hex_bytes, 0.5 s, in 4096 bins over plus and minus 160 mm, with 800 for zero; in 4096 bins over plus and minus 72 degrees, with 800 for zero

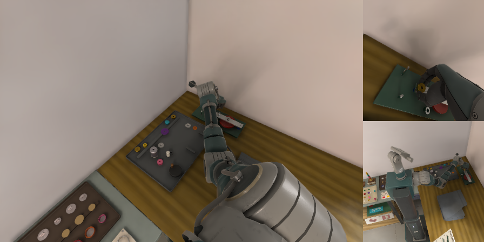R 168 626 643, -1 100 1, 71 0 71, 20, tips 16 29 124, 24 64 125, 6 64 125, -10 41 57, -22 41 51. Base. Head -46 48. Camera 683, 0 75 67, 100 0 0

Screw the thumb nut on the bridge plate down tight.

80A7F9807806803BBBCB17F577282480E85B818804843811800800800800800800800800800800800
